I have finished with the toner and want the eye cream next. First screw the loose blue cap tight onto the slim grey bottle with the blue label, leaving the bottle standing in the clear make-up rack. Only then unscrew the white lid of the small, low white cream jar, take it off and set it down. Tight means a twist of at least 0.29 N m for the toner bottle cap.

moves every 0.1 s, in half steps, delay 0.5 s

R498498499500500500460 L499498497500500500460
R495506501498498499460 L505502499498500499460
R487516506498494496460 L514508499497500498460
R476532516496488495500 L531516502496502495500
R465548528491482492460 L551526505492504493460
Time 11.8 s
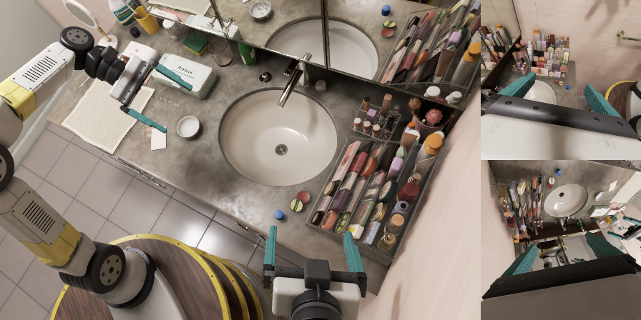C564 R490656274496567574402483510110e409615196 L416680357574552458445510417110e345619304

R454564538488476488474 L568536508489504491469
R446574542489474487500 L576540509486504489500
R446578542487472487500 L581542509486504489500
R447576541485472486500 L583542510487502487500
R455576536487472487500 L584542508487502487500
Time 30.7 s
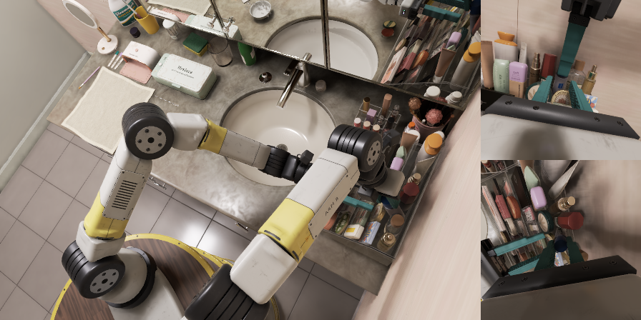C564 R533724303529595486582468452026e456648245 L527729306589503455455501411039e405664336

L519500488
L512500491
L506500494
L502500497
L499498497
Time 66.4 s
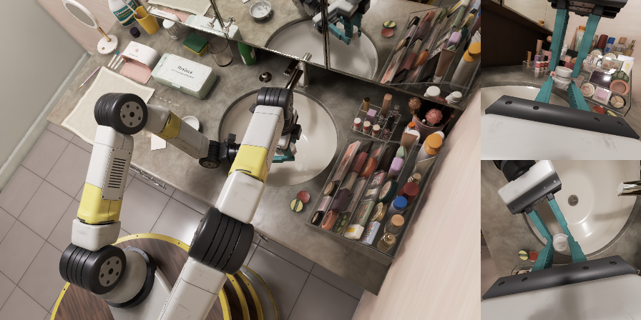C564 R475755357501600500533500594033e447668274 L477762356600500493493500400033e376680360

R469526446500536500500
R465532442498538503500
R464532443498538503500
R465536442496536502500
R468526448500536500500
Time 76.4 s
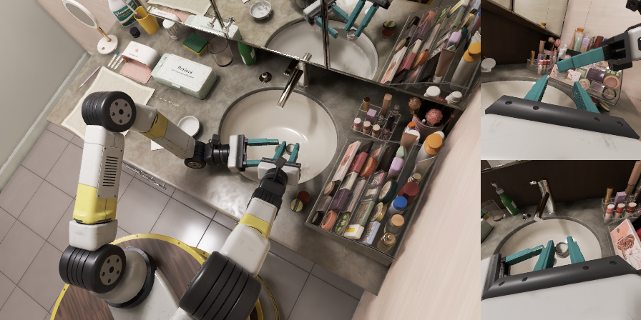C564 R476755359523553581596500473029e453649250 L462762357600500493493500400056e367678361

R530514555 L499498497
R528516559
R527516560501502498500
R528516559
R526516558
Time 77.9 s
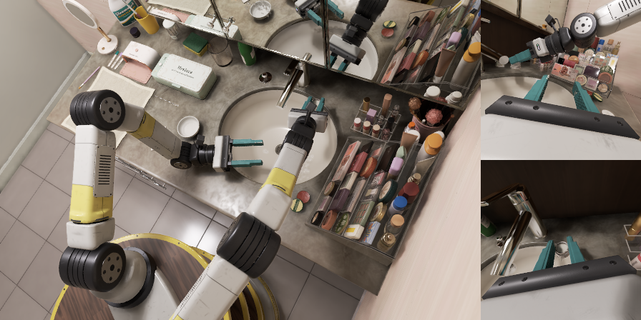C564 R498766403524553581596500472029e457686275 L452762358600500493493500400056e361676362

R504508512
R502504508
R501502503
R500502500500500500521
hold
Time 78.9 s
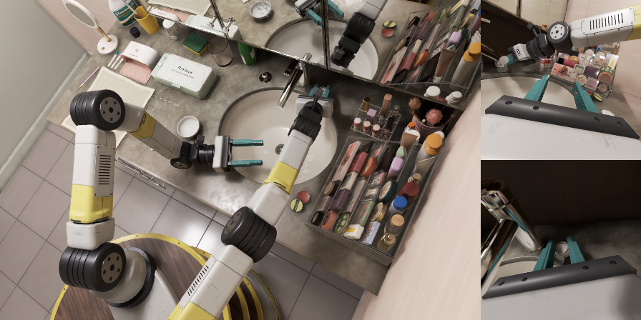C564 R503773417524553581596500472029e450712285 L452762358600500493493500400056e361676362

hold
hold
hold
R497496493
hold
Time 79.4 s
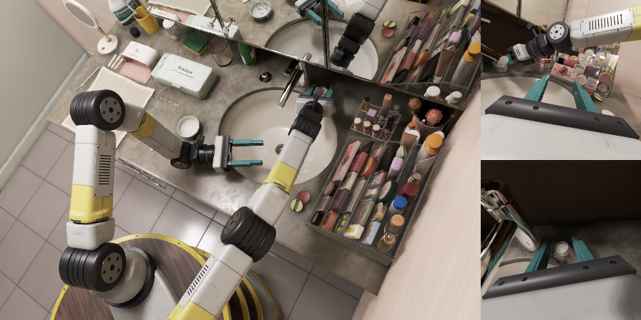C564 R503773417524553581596500472050e450713285 L452762358600500493493500400056e361676362

R497496493
hold
hold
hold
hold
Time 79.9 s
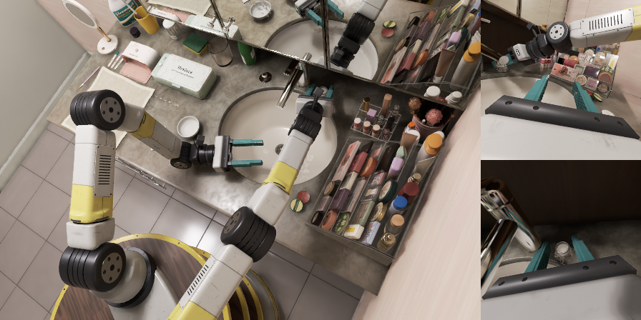C564 R503773417524553581596500472050e450713285 L452762358600500493493500400056e361676362

hold
R496492491
R493488484
R490482473
R488478462
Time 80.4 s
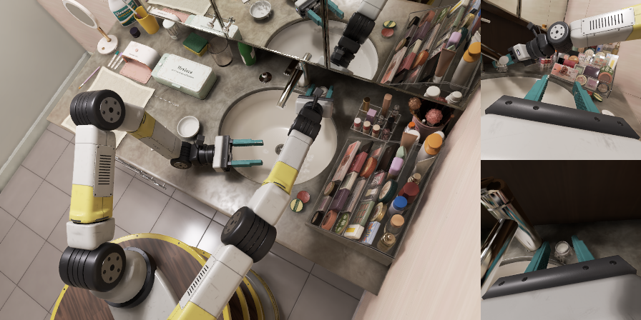C564 R503773417524553581596500472050e450712285 L452762358600500493493500400056e361676362

R484470446
R478468431
R475464417
R473464414
R475466417
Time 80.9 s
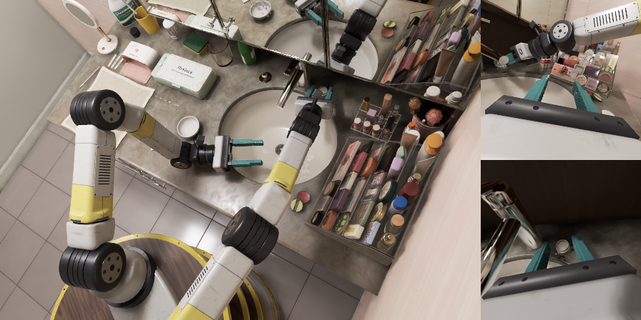C564 R502772414524553581596500472050e453704282 L452762358600500493493500400056e361676362

R477472430
R484478449
R489486468
R495494485
R499496495
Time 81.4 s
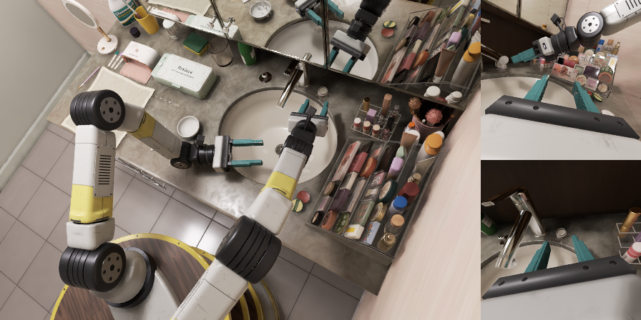C564 R497763395524553581596500472050e458677270 L452762358600500493493500400056e361676362

hold
hold
hold
hold
R500498500
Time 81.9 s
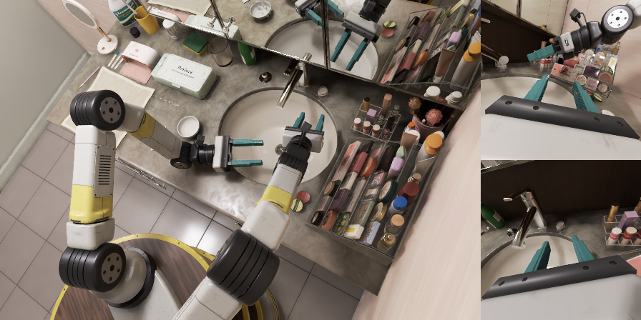C564 R493758383524553581596500472050e458666262 L452762358600500493493500400056e361677362

R500500500
R500500500
hold
hold
hold
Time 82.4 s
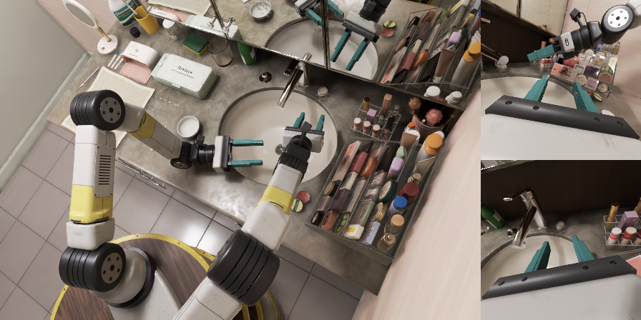C564 R493758383524553581596500472050e458666261 L452762358600500493493500400056e361676362

hold
hold
hold
hold
hold
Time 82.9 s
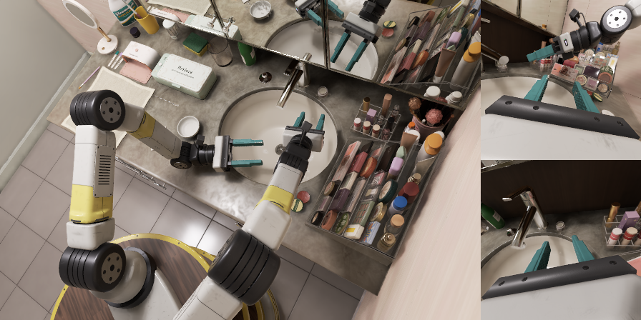C564 R493759383524553581596500472050e458666262 L452762358600500493493500400056e361676362

hold
hold
hold
hold
hold
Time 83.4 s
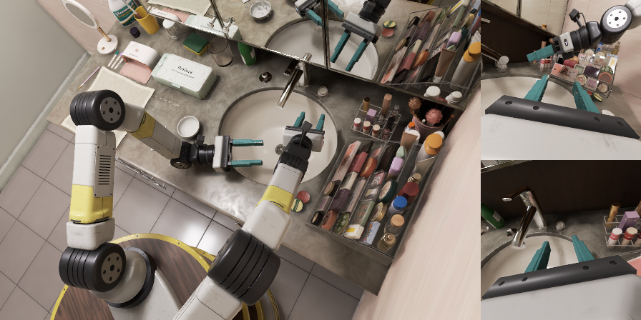C564 R493759383524553581596500472050e458666262 L452762358600500493493500400056e361676362

hold
hold
hold
hold
hold
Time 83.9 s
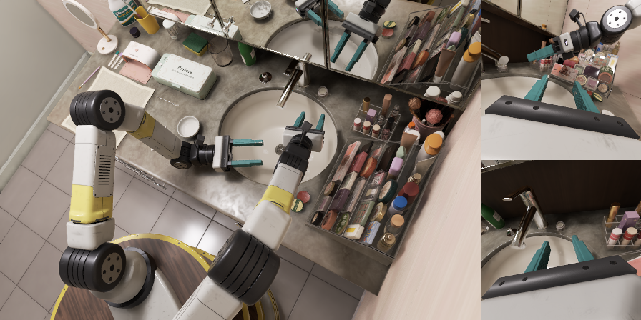C564 R493759383524553581596500472050e458666262 L452762358600500493493500400056e361676362

hold
hold
hold
hold
hold
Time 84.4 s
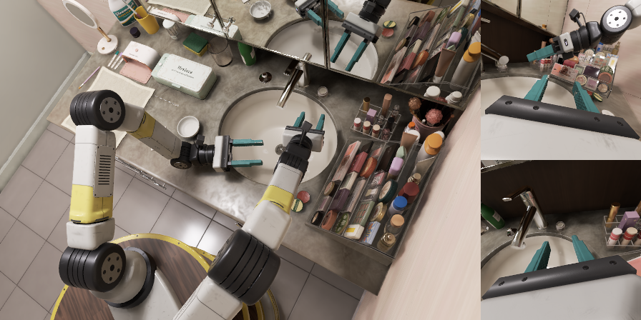C564 R493759383524553581596500472050e458666262 L452762358600500493493500400056e361676362

done
